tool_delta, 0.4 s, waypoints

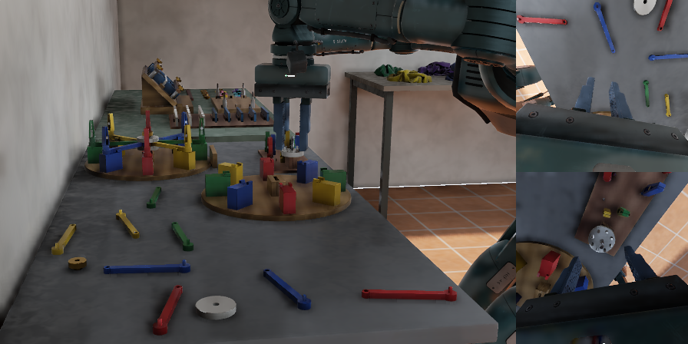R 98 303 1723, -1 100 0, 65 0 76, 72. L 54 209 1025, 0 100 0, -98 0 21, 26. Base. Camera 427, 0 24 97, 100 0 0

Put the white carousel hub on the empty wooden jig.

R500500500 L566502609499500448500
